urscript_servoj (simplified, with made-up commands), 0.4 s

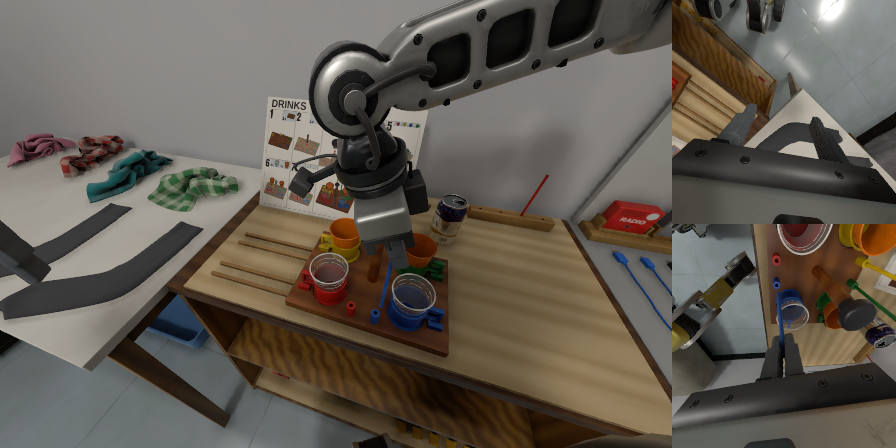R joints 127 28 -112 121 -60 93 8, 309 -145 204, -9 -34 -94, 96 -28 1, 5. L joints 118 71 -95 119 -71 105 -131, 345 300 243, 0 0 -100, 0 100 0, 75. Torso joints 344. Base. Head -13 41. Camera 122 -18 445, 73 -16 -66, -22 -98 0
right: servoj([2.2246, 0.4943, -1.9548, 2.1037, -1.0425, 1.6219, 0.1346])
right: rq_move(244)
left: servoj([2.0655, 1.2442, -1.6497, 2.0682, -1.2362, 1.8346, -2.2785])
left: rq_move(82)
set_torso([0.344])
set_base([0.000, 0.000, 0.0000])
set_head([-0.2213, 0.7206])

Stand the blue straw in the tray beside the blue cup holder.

right: servoj([2.1837, 0.4659, -1.9728, 2.1011, -1.0799, 1.5859, 0.1573])
right: rq_move(255)
set_base([0.000, 0.000, 0.0002])
